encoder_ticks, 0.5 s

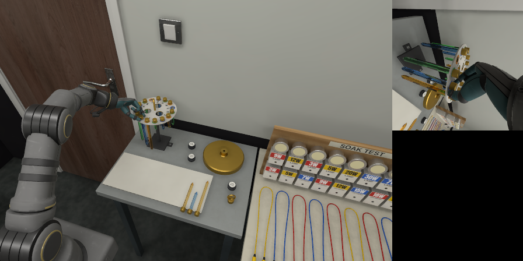R joints -10 45 15 75 103 -67 -132, 610 25 209, -10 -74 -66, 99 -13 0, 7, tips 14 25 104, 13 55 105, 4 34 54. Torso joints 579. Base. Camera -36 -402 847, 69 21 -69, 30 -95 1
1934,2556,2221,2907,3220,1286,550,7,14,25,104,13,55,105,4,34,54,579,0,0,2048

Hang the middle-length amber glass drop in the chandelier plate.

1934,2556,2221,2907,3220,1286,550,11,13,23,105,13,56,105,5,36,62,579,0,0,2048
